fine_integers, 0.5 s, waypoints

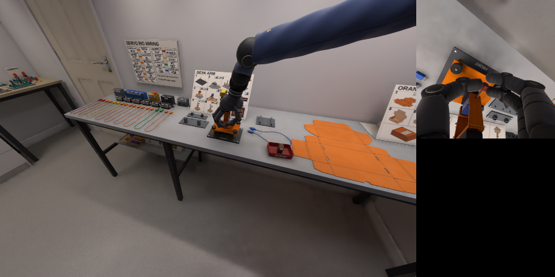R 768 -52 878, 11 19 -98, -24 96 16, 5, tips 0 -16 159, 15 9 159, -15 12 161. Base. Head 3 38. Camera 142 0 1283, 78 4 -62, 5 -100 0
76824,-5230,87815,-3465,29796,2635,451,0,-1648,15860,1517,940,15939,-1517,1168,16104,0,0,0,506,6663

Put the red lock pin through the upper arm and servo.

76798,-5289,87871,-3369,29735,2519,1675,0,-2266,15883,1517,1739,15937,-1517,1902,16065,23,0,-3,503,6662
